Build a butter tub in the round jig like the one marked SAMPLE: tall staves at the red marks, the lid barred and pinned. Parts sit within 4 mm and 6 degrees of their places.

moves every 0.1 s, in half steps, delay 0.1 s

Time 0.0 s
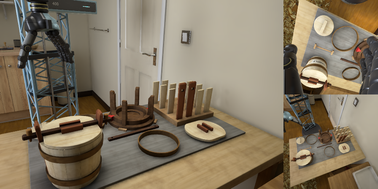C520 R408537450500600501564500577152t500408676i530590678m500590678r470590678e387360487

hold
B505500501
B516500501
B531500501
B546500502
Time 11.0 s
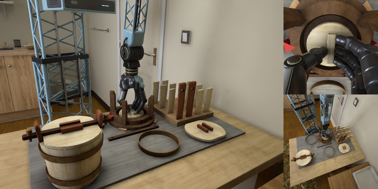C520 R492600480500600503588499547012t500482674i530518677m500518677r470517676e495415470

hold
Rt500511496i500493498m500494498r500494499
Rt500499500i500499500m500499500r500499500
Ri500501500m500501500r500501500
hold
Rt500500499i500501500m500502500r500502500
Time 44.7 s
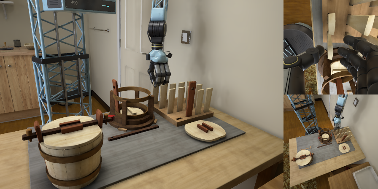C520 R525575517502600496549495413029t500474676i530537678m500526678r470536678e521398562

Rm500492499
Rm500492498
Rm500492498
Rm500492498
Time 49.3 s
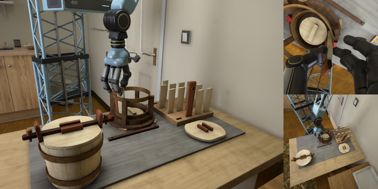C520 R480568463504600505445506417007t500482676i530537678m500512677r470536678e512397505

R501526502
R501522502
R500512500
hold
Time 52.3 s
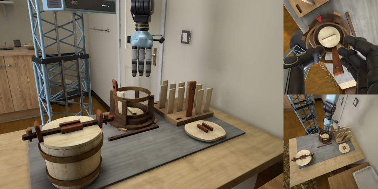C520 R505552481500600500505500400030t500474676i530537678m500526678r470536678e513381536

R600536574496460499500e520528571
R597536573495460497500e518532564
R590536568497462497500e514530558
R566538550497468497500
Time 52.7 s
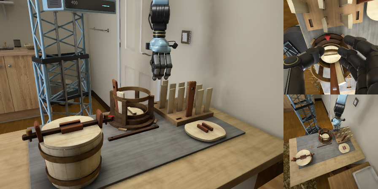C520 R526559496501600497534497406030t500474676i530537678m500526678r470536678e517388551

R539540529498476499500
R518546512499484498500
R505550503499492498500
R499544498e513534480
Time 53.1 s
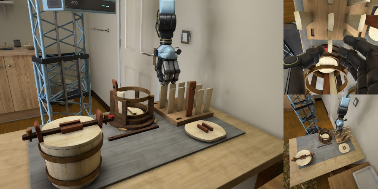C520 R534569502502600496549496413030t500474676i530537678m500526678r470536678e521395556

R498534499e511528489
R498518501
hold
hold
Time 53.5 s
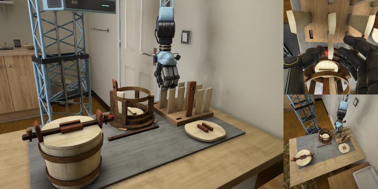C520 R533575502502600496549495413030t500474676i530537678m500526678r470536678e523401553

hold
hold
hold
Rt500510500m500494500
hold
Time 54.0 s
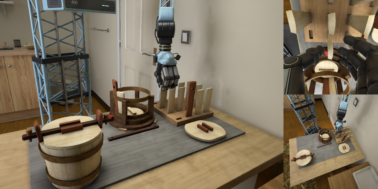C520 R533575502502600496549495413029t500474676i530537678m500526678r470536678e523400552

Rm500494500
Rm500493499
Rm500493499
Rm500493499
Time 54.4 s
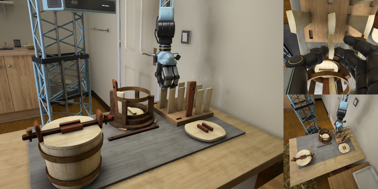C520 R533575502502600496549495413014t500483676i530537678m500520678r470536678e523400552

Rm500493499
Rm500493499
Rm500492499
Rt500502500m500492498
Rt500503500m500490496
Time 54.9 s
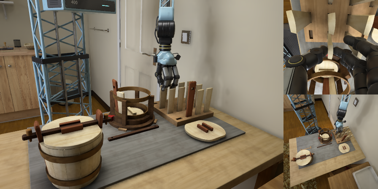C520 R533575502502600496549495413008t500482676i530537678m500513678r470536678e523400552

Rt500505499m500489495
R500500500t500507498
R500488500
R499470498
R499440498500506500500
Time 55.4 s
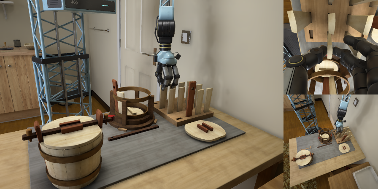C520 R534574502502600496549495413007t500482677i530537678m500512677r470536678e523400553

R495416497502512501500e474440532
R486394487504520501500t500503498m500490496e467428536
R473386476505528503500t500504497m500489495e463424531
R455392459505532503500t500506497e461426511
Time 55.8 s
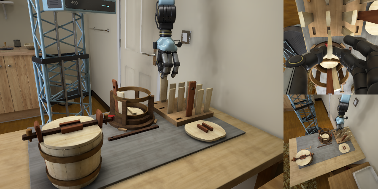C520 R532555500502600497540497408008t500481677i530537678m500512677r470536678e517387558

R439406444505534503500t500509496m500489495e464438491
R425422434505534503500t500511496e469448469
R417436426505532503500t500513496e475458455
R409452420505530503500e479470441
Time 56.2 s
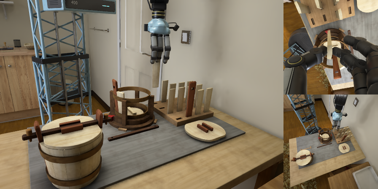C520 R519536489501600500517500401007t500481676i530537678m500512677r470536678e509373556

R406464416504530501500e484480434
R408472418504528501500e486488429
R413480425504524501500e488496429
R429494439504520501500
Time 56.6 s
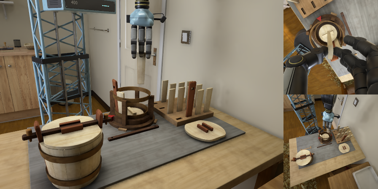C520 R501529472501600503496503400007t500483676i530537678m500513677r470536678e505368542

R450510456502518501500
R474530474501512502500
R490550488501508502500
R497570488e526554459
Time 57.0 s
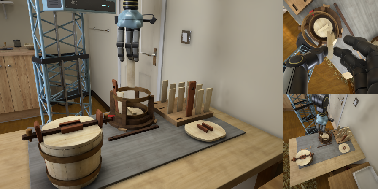C520 R492532465501600505485505401007t500483676i530537678m500513677r470536678e505370530

R497586482e530570452
R497592480e529574448
R497586482e524570452
R499564488e514552463
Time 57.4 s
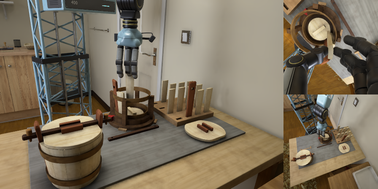C520 R491550461500600506484506401007t500484676i530537678m500513677r470536678e511384521

R498540492e509534479
R499516496
R499504498
hold
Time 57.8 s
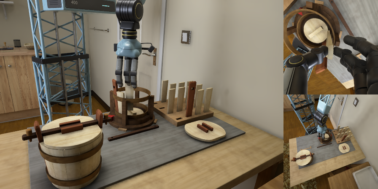C520 R491558460501600505484505401007t500484676i530537678m500513677r470536678e513392516

R500500500
hold
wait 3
R501500502
hold
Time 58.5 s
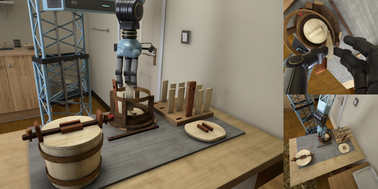C520 R491558460501600505484505401007t500484676i530537678m500513677r470536678e513392516

hold
hold
R495508497
R490518494500498500500
R488528495498498499500
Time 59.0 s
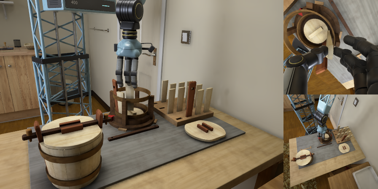C520 R491558460501600505484505401007t500484676i530537678m500513677r470536678e513392515

R491534496498498499500
R494536500
R498534501
R500532500e509532493
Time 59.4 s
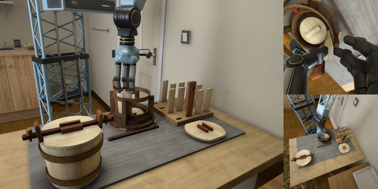C520 R489565459501600504486504401007t500484676i530537678m500513677r470536678e514397511

R498532501
R501528502
R501522502
hold
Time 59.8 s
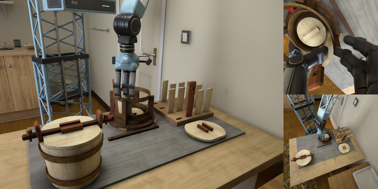C520 R489572459501600504486504401007t500484676i530537678m500513677r470536678e515403510

hold
R500502500
hold
Rt500490500m500505499
Rt500492498
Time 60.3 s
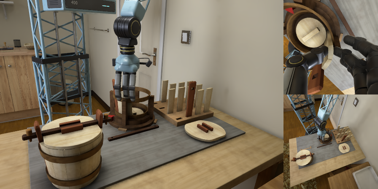C520 R489573459501600504486504401007t500484676i530537678m500513677r470536678e516404509

Rt500494497m500505499
Rt500491499m500506500
Rt500495501m500508501
Rm500508502
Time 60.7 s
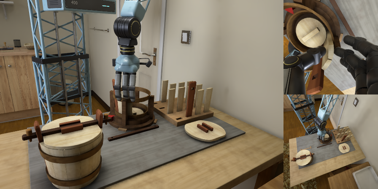C520 R489573460501600504486504401019t500476674i530537678m500519676r470536678e516404509

Rt500500502
hold
hold
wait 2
R499484498
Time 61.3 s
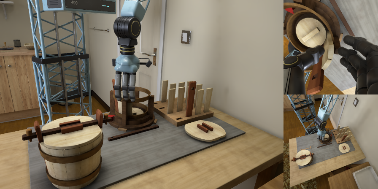C520 R489573460501600504486504401030t500473676i530537678m500526678r470536678e516404509

R499468498
R500452500500496500500
R504446507498492501500e495456533
R523460529498486501500e504462551
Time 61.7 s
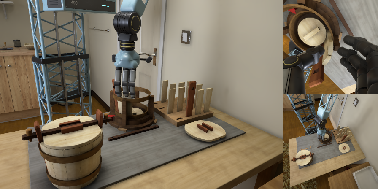C520 R489567459501600504487504401030t500473676i530537678m500526678r470536678e514399510

R543480558498482501500e512476565
R564496586499478502500e517480583
R574500600496474501500e517482597
R580500607496472501500e514486602
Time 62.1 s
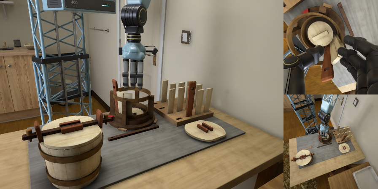C520 R497562470501600502499502400030t500473676i530537678m500526678r470536678e516393523

R581500610496472499500e508484604
R580502608496474499500e505488600
R578502609498474499500e503490599
R580500608498472499500e498492598
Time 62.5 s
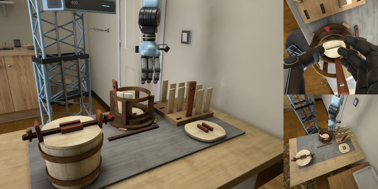C520 R512562489500600499516499401030t500473676i530537678m500526678r470536678e518390545

R580500608498472499500e494496597
R577500603498474499500e493498593
R571502597498476499500e493504585
R553512572498478499500e498512559
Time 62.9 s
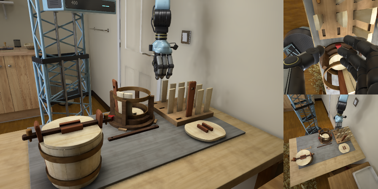C520 R530562514501600497537497407030t500473676i530537678m500526678r470536678e517389565

R533526545498482499500e504522530
R516540518499490498500e513530501
R504548505499496498500
R499544498
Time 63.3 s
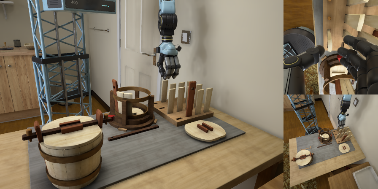C520 R538567525502600496549495413030t500473676i530537678m500526678r470536678e518393574

R498536499
R499520498
hold
hold
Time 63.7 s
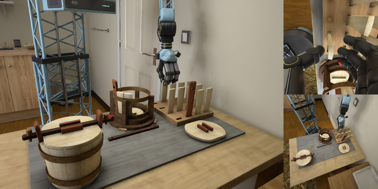C520 R538575525502600496549495413030t500473676i530537678m500526678r470536678e521399571

hold
hold
hold
R499498498
hold
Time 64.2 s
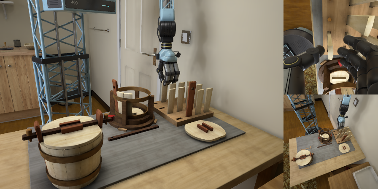C520 R538575525503600496549495413030t500473676i530537678m500526678r470536678e521399570

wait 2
Rt500510500m500493500
hold
Rm500493500
Rm500492499
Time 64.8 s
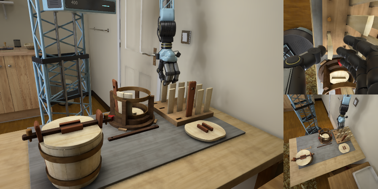C520 R538575525503600496549495413020t500479676i530537678m500522678r470536678e521399570

Rm500492499
Rm500492498
Rm500492498
Rm500491497
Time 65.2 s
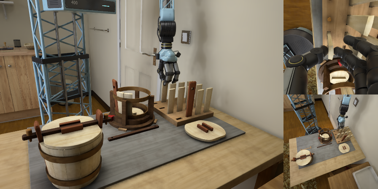C520 R538575525503600496549495413009t500483676i530537678m500515678r470536678e521399570

Rt500502499
Rt500504498m500493498
Rt500505498
Rt500507497
hold
R499488498
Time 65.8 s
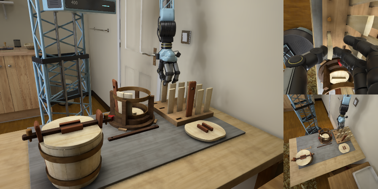C520 R538575525503600496549495413008t500482676i530537678m500513678r470536678e521399570

R498470499
R498442499e479456520
R498418499502502501500e469440529
R490398486505506503500e461426525
